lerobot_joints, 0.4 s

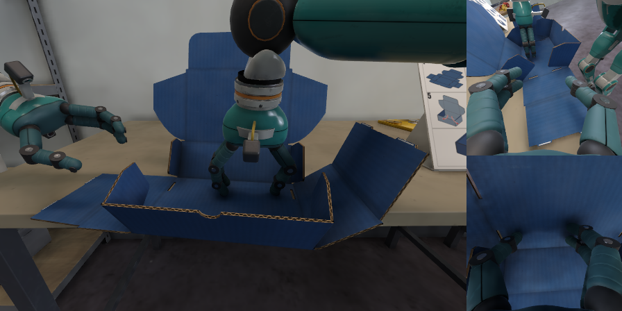R joints 91 40 -68 108 64 -90 1, 479 -29 801, 21 2 -98, 10 99 4, 70, tips 0 -44 145, 12 43 146, -12 43 147. L joints 57 66 -32 78 137 -86 -18, 482 220 872, -22 -89 -40, -90 35 -27, 69, tips 0 43 146, 12 -43 147, -12 -43 147. Torso joints 407. Base. Head 0 22. Camera 191 0 973, 93 0 -37, 0 -100 0
{"right_j1.pos": 91.5, "right_j2.pos": 40.2, "right_j3.pos": -68.4, "right_j4.pos": 107.6, "right_j5.pos": 63.9, "right_j6.pos": -89.7, "right_j7.pos": 1.1, "right_grip.pos": 55, "right_thumb_x.pos": 0.0, "right_thumb_y.pos": -44.4, "right_thumb_z.pos": 144.9, "right_index_x.pos": 11.5, "right_index_y.pos": 42.8, "right_index_z.pos": 146.4, "right_middle_x.pos": -11.5, "right_middle_y.pos": 42.7, "right_middle_z.pos": 146.5, "left_j1.pos": 56.7, "left_j2.pos": 65.7, "left_j3.pos": -31.8, "left_j4.pos": 78.4, "left_j5.pos": 137.1, "left_j6.pos": -85.6, "left_j7.pos": -18.4, "left_grip.pos": 55, "left_thumb_x.pos": 0.0, "left_thumb_y.pos": 43.3, "left_thumb_z.pos": 145.9, "left_index_x.pos": 11.5, "left_index_y.pos": -43.1, "left_index_z.pos": 146.8, "left_middle_x.pos": -11.5, "left_middle_y.pos": -42.9, "left_middle_z.pos": 146.9, "t1.pos": 407.4, "forward.pos": 0.0, "left.pos": 0.0, "turn_left.pos": 0.0, "pan.pos": -0.1, "tilt.pos": 22.0}

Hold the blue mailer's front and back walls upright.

{"right_j1.pos": 90.6, "right_j2.pos": 40.2, "right_j3.pos": -69.0, "right_j4.pos": 107.0, "right_j5.pos": 63.1, "right_j6.pos": -88.5, "right_j7.pos": 0.6, "right_grip.pos": 55, "right_thumb_x.pos": 0.0, "right_thumb_y.pos": -44.2, "right_thumb_z.pos": 145.4, "right_index_x.pos": 11.5, "right_index_y.pos": 43.1, "right_index_z.pos": 146.1, "right_middle_x.pos": -11.5, "right_middle_y.pos": 42.6, "right_middle_z.pos": 146.6, "left_j1.pos": 56.6, "left_j2.pos": 62.5, "left_j3.pos": -34.0, "left_j4.pos": 71.3, "left_j5.pos": 140.7, "left_j6.pos": -88.7, "left_j7.pos": -11.1, "left_grip.pos": 55, "left_thumb_x.pos": 0.0, "left_thumb_y.pos": 43.6, "left_thumb_z.pos": 145.9, "left_index_x.pos": 11.5, "left_index_y.pos": -42.8, "left_index_z.pos": 146.8, "left_middle_x.pos": -11.5, "left_middle_y.pos": -42.4, "left_middle_z.pos": 147.2, "t1.pos": 406.6, "forward.pos": 0.0, "left.pos": 0.0, "turn_left.pos": 0.0, "pan.pos": -0.1, "tilt.pos": 22.0}
